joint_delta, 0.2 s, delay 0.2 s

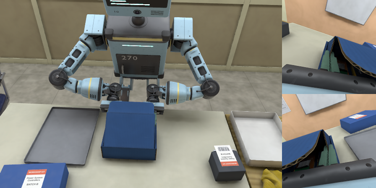R joints 86 35 -102 124 -26 -95 104, 511 -123 112, 98 -3 -20, -4 -100 -7, 2. L joints 79 32 -94 123 -29 -94 98, 509 102 113, 98 4 -20, 5 -100 8, 2. Torso joints 400. Base. Camera 1314 71 934, -78 -3 -62, -5 100 1

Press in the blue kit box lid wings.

R494495495492485498501538 L496500497499493506502538 B500500500
